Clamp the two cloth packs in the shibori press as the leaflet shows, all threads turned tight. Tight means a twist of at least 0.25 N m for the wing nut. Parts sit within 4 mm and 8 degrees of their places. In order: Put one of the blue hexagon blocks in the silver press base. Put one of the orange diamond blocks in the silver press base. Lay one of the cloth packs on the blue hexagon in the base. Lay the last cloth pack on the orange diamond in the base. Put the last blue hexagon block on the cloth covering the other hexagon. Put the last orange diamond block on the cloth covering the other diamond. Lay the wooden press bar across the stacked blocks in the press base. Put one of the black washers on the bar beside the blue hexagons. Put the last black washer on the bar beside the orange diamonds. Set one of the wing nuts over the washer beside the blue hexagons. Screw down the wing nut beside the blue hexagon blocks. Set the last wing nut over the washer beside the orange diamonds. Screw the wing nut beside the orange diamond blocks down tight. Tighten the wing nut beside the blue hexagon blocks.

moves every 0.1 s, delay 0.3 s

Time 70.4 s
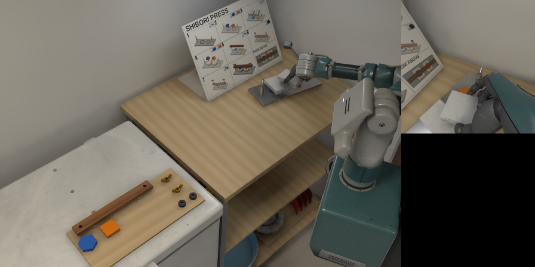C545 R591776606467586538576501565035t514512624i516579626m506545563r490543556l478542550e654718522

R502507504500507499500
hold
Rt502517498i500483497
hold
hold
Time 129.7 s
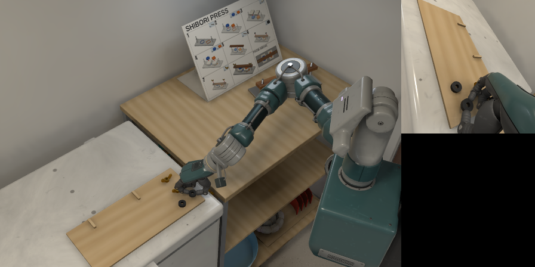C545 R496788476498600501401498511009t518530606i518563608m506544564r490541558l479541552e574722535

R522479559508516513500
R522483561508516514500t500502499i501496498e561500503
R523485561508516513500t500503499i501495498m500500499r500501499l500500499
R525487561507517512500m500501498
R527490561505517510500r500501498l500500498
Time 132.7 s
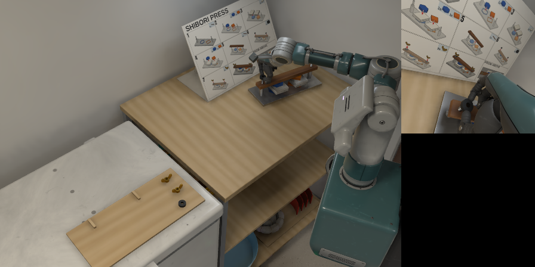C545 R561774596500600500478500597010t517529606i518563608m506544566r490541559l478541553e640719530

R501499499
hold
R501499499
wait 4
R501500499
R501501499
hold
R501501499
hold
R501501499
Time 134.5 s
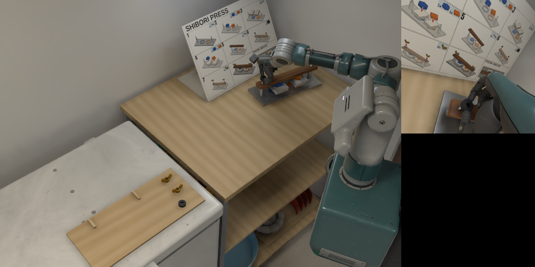C545 R562775596500600500478500597010t517529606i518563608m506544566r490541559l478541553e641719530

R500503499
R500504499
R501504499
R501503498
R501503498
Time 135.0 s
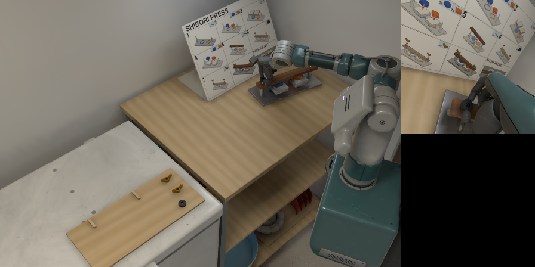C545 R561777596500600500478500597010t517529606i518563608m506544566r490541559l478541553e640719530

R500502498
R500502499
hold
R501501499
R501501498
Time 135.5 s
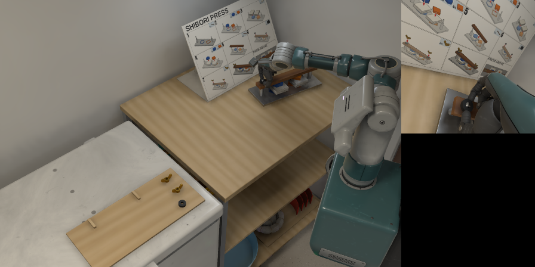C545 R561779596500600500478500597010t517529606i518563608m506544566r490541559l478541553e640719531

R501501498
hold
hold
Rt499500500m500500501
Rt499500500i500499500m500500501
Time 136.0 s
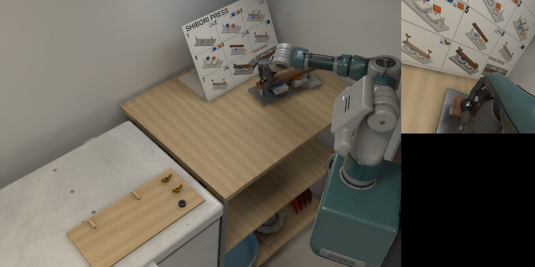C545 R562780596500600500478500597010t517529606i518563607m506544566r490541559l478541553e640719531

Rt500499500i500501500m500500499
Ri500502500m500500499
Rt500497500i499503500
Rt500497500i500503500
R500499499t500494501i499508501m500500502r500500501l500499501
Rt500496500i499509500m500499505r500500503l500500502
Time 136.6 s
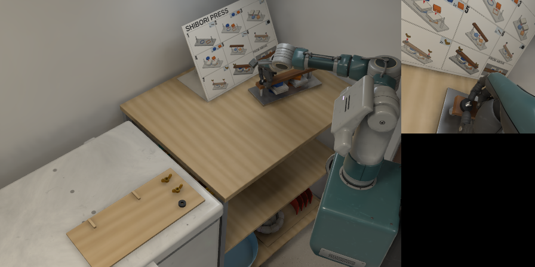C545 R562780596500600500478500597011t517528606i518564607m506544565r490541559l478541553e640719531

Ri499508500m500500506r500500504l500500503
Ri499503500m500500506l500500503
Ri500499500r500500502
Rr500500502l500500502
Rm500500501
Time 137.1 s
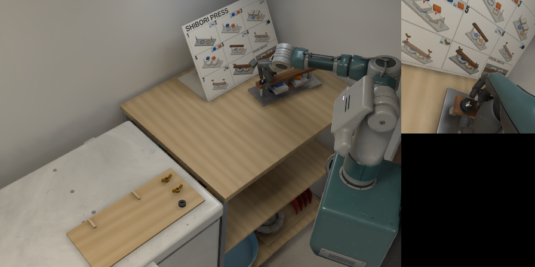C545 R561780596500600500478500597022t517522606i517574607m506543571r490541562l478541556e640719531

Rm500500501l500500501
Rr500499501
R501498498
R501494498r500499501l501499501
R500488498500499500500
R497480494501496500500l501499501
R492475487503492501500
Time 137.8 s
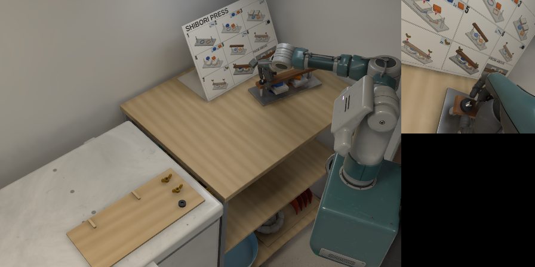C545 R562779596500600500478500597021t517522606i517572607m506544574r490540565l478540558e640719530

R480478471507486503500e510502495
R468485456511482504500e510503494
R460491445514479505500
R458495443515478506500
R458499442515477506500
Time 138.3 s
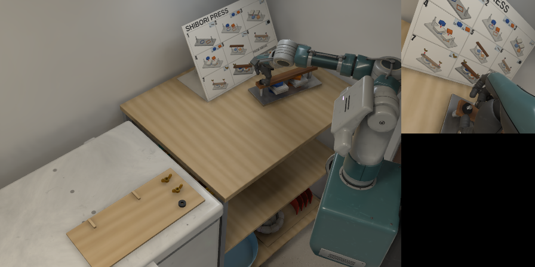C545 R553770586496600509460490591021t517522606i517572607m506544574r490540566l479539559e644719529

R458501442514477506500
R459501442513478505500
R460503442511478504500
R461504441509477502500
R464506440507477500500
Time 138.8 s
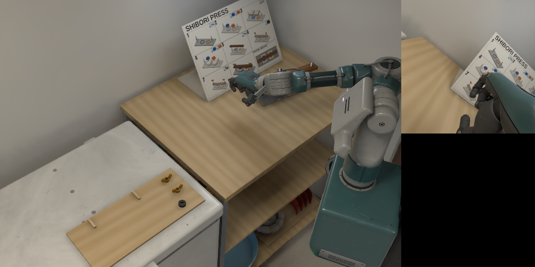C545 R531768558478593529431464563021t517522606i517572607m506544574r490540566l479539559e641719530

R466508439505477497500e469502512
R468509439502477495500e463500512
R469511438500477493500e458499512
R471513438499477491500e454499510
R473514437497477489500e449499507
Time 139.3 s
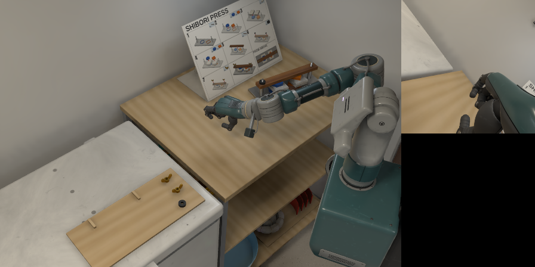C545 R511772527468591528412461526021t517522606i517572607m506544574r490540566l479539559e625720536

R475515437495477487500e445496504
R475515437495477486500
R475515437495478485500
R476515438495478486500
R478514442496480487500e439490485
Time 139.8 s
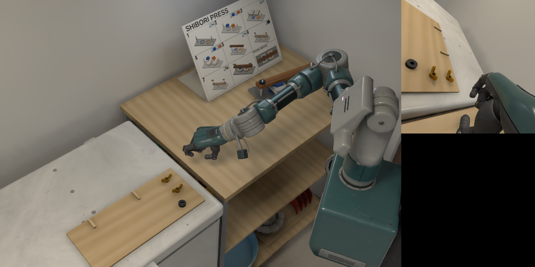C545 R497780495479597511403481488021t517522606i517572607m506544574r490540566l479539559e597718540

R482511453497484490500e451491485
R488508466497489493500e463495485
R494504482498494496500
hold
hold
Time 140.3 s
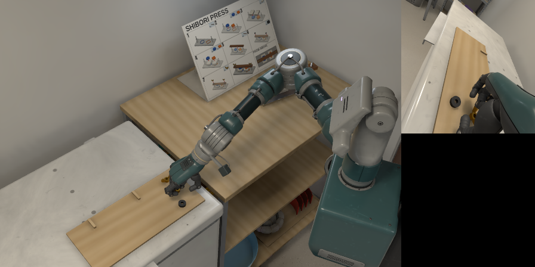C545 R487787468499600501409499459021t517522606i517572607m506544574r490540566l479539559e568715533

hold
hold
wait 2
R501501499
hold
hold
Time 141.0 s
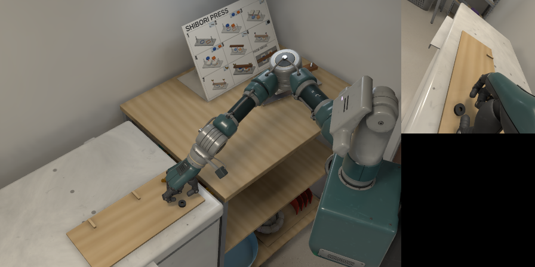C545 R487787467500600500410500457021t517522606i517572607m506544574r490540566l479539559e567714532

hold
R501506498
R501512498
R501516499
R501515499
R500511499
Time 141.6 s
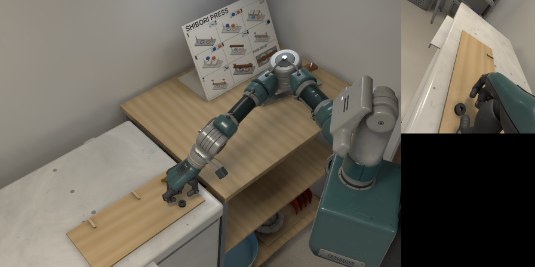C545 R487789467500600500410500457021t517522606i517572607m506544574r490540566l479539559e566716532

R500507498
R500503499
hold
hold
hold
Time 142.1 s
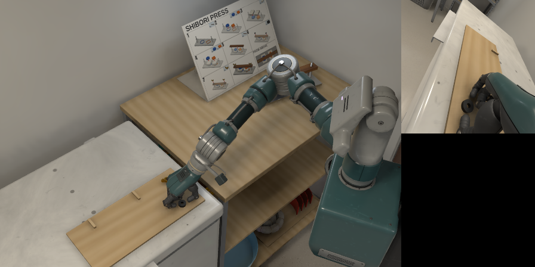C545 R487795467500600500410500457021t517522606i517572607m506544574r490540566l479539559e566719532

Rt500502501i500498501
Rt500505501i500496501
hold
Rt500503500i500495500
Ri500495500
R501501498t501501500i501495500
Rt501502500i501495500
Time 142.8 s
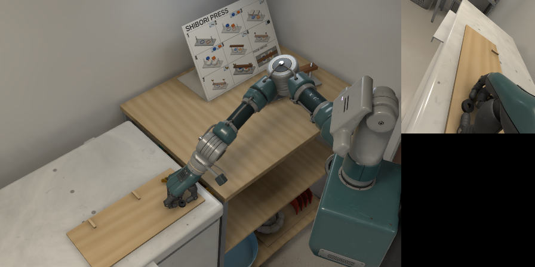C545 R487795467500600500410500457015t517526607i517568608m506544574r490540566l479539559e566719532

Rt501503500i501495500
Rt500504500i500495500
Rt500501499i500499499
Rt500503498i500497498m500500498r500500498l500500499
Rt500505497i501495497m500500497r500500497l500500497
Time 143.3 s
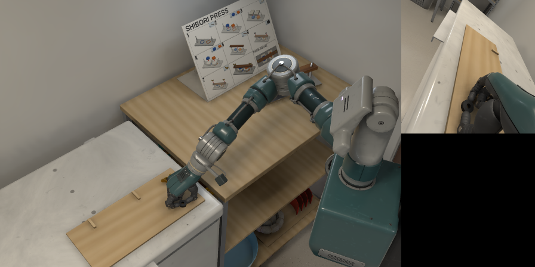C545 R487795467500600500410500457010t517528607i518562608m506544574r490540566l479539559e566719532

Rm500500497l501500497
Rt500505498i501493498m500500497r500500497
Rm500500497r500500497l501501498
Rm500500497l500500498
Rm500500497r500500497l500500498
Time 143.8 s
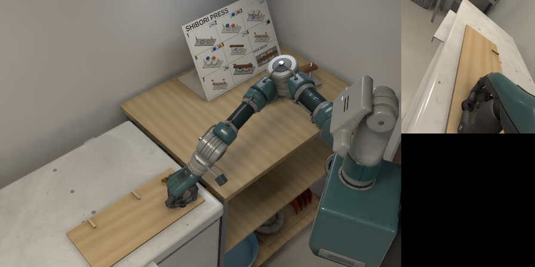C545 R487795467500600500410500457009t517530606i518563607m506544571r490540563l479539556e566719532

R500499499m500500497l500500498
R501489501500503501500m500500497r500501497l500501498
R504477505501507501500
R512469520502511504500m500500497l500501498
R520469537503515506500m500501498r499501498e545491516
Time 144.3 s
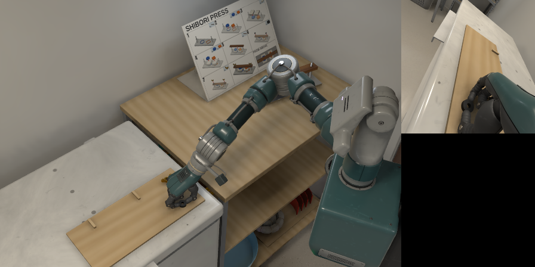C545 R487794467500600500409500458009t517530607i518563608m506544566r490540559l479540553e566719532

R526473550504518508500e556495516
R527477554505519509500e560497513
R527480555505519509500m500501499r500502499l500501499
R528481555505519509500
R528482555506520509500
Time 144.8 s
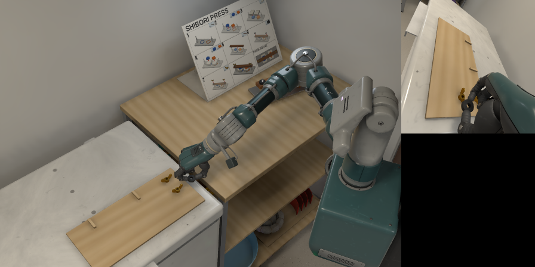C545 R497780487489599507402490484009t517530607i518563608m506545563r490541556l478541551e589715539

R528482555506520510500
R528483555506520510500
R528483556506519509500
R528483556505519509500
R529483556505520509500
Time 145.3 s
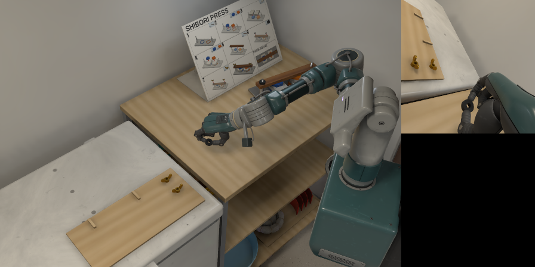C545 R511770517477595522405473517009t517530607i518563608m506545562r490543556l478542550e620718538

R531486554504520508500
R533487553502520507500e534506483
R536489553501520506500e532507483
R539491552499520505500e530507483
R542494549497520504500e527506483
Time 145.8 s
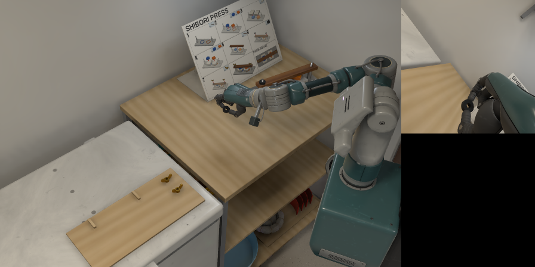C545 R526762547474589537422458546009t517530607i518563608m506545562r490543556l478542550e640720530

R544497547495520503500
R546499546494520502500
R549502544492520501500
R550503542490520500500
R551504541489520500500e511502491
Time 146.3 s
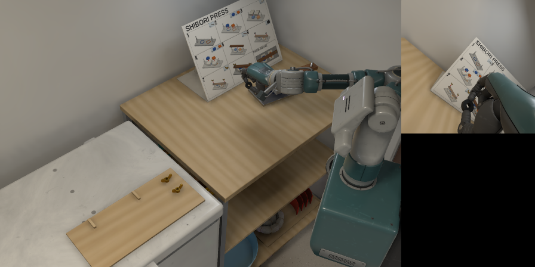C545 R548760573482590540446457572009t517530607i518563608m506545562r490543556l478542550e653723522

R551505541489520500500e507503494
R551505541489520500500e502503498
R552505541489520500500e499499501
R552505540489520500500e495500504
R552506540489520500500
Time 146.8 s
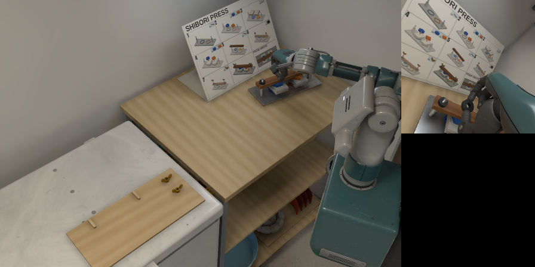C545 R576762595494596526476474594009t517530607i518563608m506545562r490543556l478542550e658724518

R551507540489520500500
R549509539490519499500
R544510535491518500500
R532513525494516500500
R519514514497513499500
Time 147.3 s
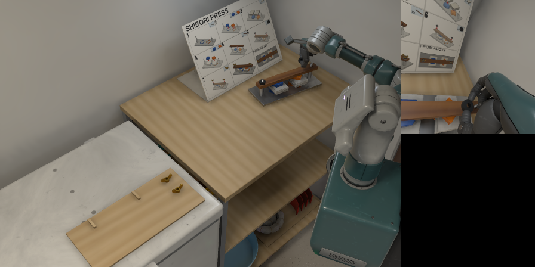C545 R603766615499600506511494599009t517530607i518563608m506545562r490543556l478542550e654722522

R507509505499507499500
R502503501
hold
hold
hold
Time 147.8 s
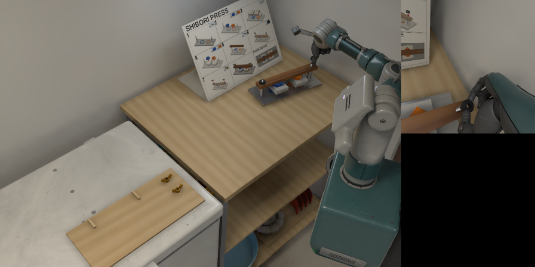C545 R612772623500600500529500596009t517530607i518563608m506545562r490543556l478542550e648721526

hold
R499499498
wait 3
R498502498
R496505497
R496504497
hold
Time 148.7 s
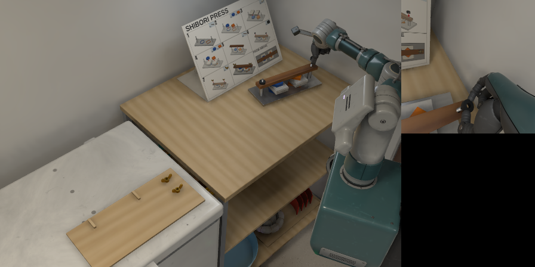C545 R612772623500600500529500596009t517530607i518563608m506545562r490543556l478542550e648721526

hold
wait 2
R501500499
R501501499i502492496
hold
R501501498
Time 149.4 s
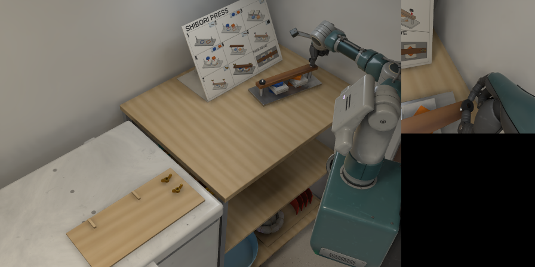C545 R611773623500600500529500596009t517530607i518563608m506545562r490543556l478542550e648721526

R501501499
R501501499
R500501499
R500501498
R499501498
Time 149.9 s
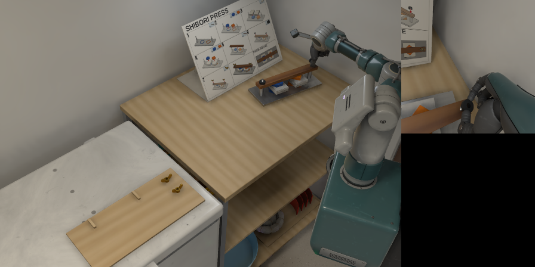C545 R612774623500600500529500596009t517530607i519562608m506545562r490543556l478542550e648721526

R499501498
R500502498
R500503498
R500504499
R500504499
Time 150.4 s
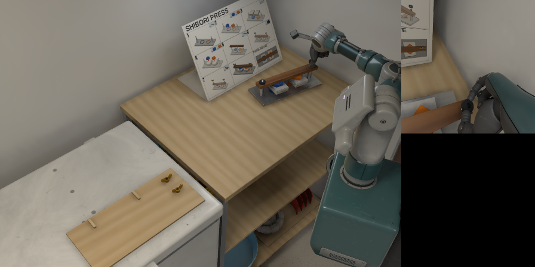C545 R612776623500600500529500596009t517530607i519562608m506545562r490543556l478542550e648721526

R500504499e496504503
R500503498
R500502498
R500501498
R500502499
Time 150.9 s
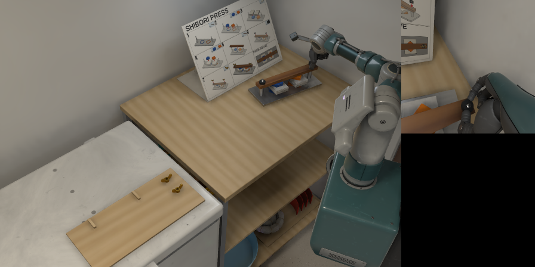C545 R612778623500600500529500596009t517530607i519562608m506545562r490543556l478542550e648722526

R500502499
hold
R500500498
R500500498
hold
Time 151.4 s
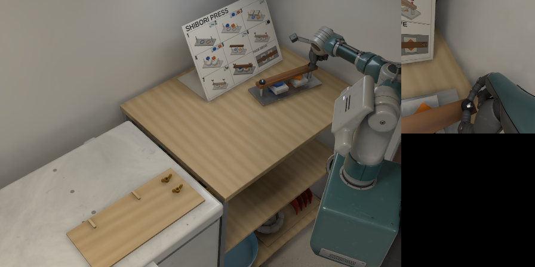C545 R612779623500600500529500596009t517530607i519562608m506545562r490543556l478542550e648722526

hold
Rt500502499i500496498
Rt500501500i500499500
Rt500499500i500501500
Rt500498500i500502500
Rt500497500i500502500
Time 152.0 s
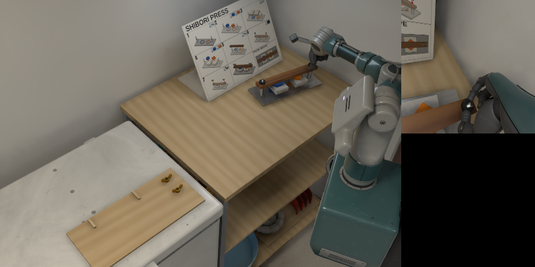C545 R612779623500600500529500596009t517530607i518563608m506545562r490543556l478542550e648722526

Rt500496500i500503500
Rt499491501i499509500m500499504r500498504l500498503
Rt499491501i498511500m500498507l500499503
Rt499492501i498510500m500499508r500498507l501498506
Rt499495499i498506500m500499507r500499505l501499503
R500493499t500500499i500499500m500500506r500499506l501499506
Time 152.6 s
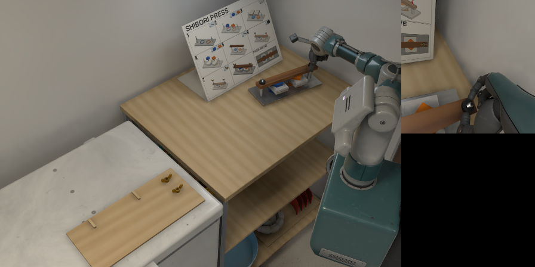C545 R612779623500600500529500596019t517523607i518569607m506545564r490542557l478541552e648722526

R500481498t500503499m500500503l500499503
R500478498t501507499i501494499m500500499r500501500l500500501
R500487498t500501500i500498500m500500501r500500501l500500501
Ri500499500m500500501
Rt500501500i500497500m500500499r500500499l501500500
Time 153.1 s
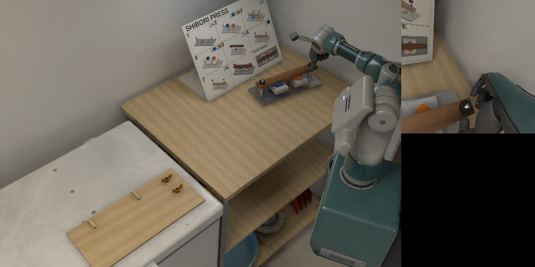C545 R612775623500600500529500596024t516520606i517574608m506544574r490540565l479539559e648722526

Rt500498500i500499500m499500500r500500501l500500501
Rt500498501i500501502m500500501
Rt501493509i500510511m499501511r500500501l500500501
Rt501485516i502522517m499513534
Rt498476516i506531514m499541548
Rt499475508i506521506m501554539
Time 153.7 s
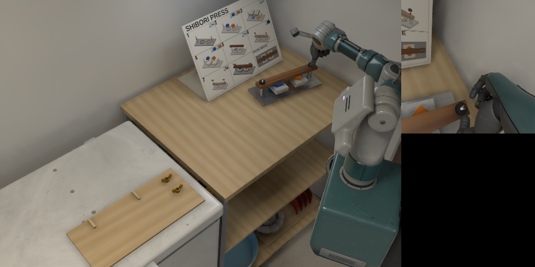C545 R612773623500600500529500596023t516520607i517572609m506543574r490540566l478539560e648721526

Rt501481502i505508501m501545518
Rt499491499i502503499m501523502
Rm501513499
hold
hold
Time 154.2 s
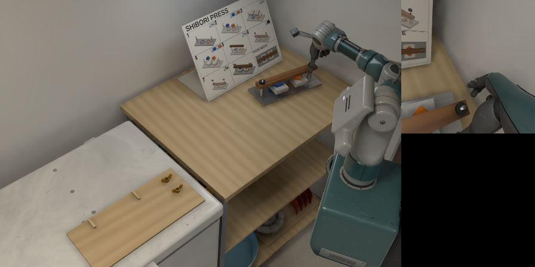C545 R612773623500600500529500596094t517489623i523601626m506596626r490540566l479539560e648721526

R495489493501498500500t500505501i500494500m500491500
R489481486503496501500t500511501i500489500m500487500
R475479473506493502500t500513501i501488500m500487500
R464484461509492503500t500513500i501488500m500488500
R455487453510491503500t500512500i500487500m500488500e517507486
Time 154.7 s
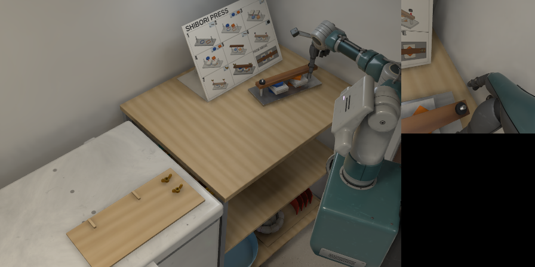C545 R610771621500600501527499596095t515491624i523601625m507600625r490540566l479539560e650722524

R453489450511490503500t500513500i500487500m500488500
R451491450511490504500t500513500i500488500m500488500
R451493449511490504500t500511500i500488500m500488500
R451493450511491504500t500510500i500489500m500489500e500503500
R451494450511491503500t500509500i500495500m500495500
